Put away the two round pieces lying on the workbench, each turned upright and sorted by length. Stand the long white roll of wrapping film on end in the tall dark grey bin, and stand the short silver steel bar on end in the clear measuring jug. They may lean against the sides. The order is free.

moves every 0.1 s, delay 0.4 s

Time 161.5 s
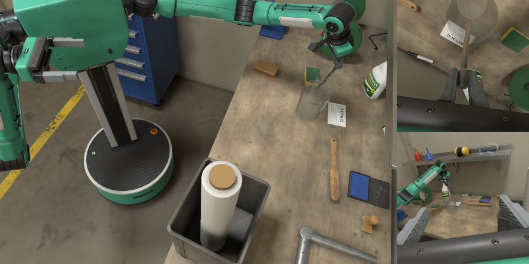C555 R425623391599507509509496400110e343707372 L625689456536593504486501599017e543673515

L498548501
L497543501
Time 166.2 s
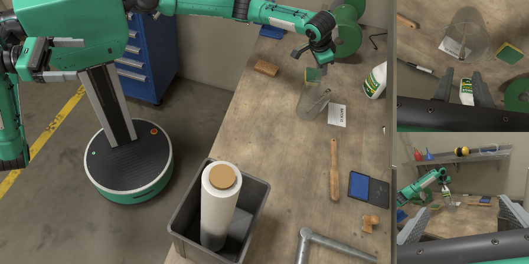C555 R425623391599507509509496400110e343707372 L611695454536593505486500599029e541675524

done
